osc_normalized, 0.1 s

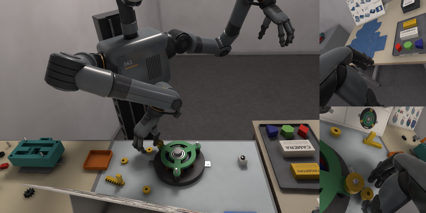R 357 -136 33, 0 1 -100, 1 -100 -1, 36, tips 17 21 124, 26 73 125, 6 73 124, -13 40 66. L 371 504 281, 0 0 -100, -100 0 0, 96, tips 17 13 122, 29 -106 123, 6 -107 125, -18 -107 121. Base. Camera 941 -356 663, -73 36 -58, 52 85 -12

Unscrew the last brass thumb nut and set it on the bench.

[0.001, 0.000, 0.056, 0.000, 0.000, -0.111, 0.16, 0.000, -0.008, 0.000, 0.000, 0.000, 0.000, 0.000, 0.000, 0.000, 0.001, 0.000, 0.006, 0.000, 0.000, 0.000, 0.000, 0.000, 0.000, -1.00, 0.000, 0.000, 0.000, 0.000, 0.000, 0.000, 0.000, 0.000, 0.000, 0.000, 0.000, 0.000, 0.000, 0.000, 0.000]
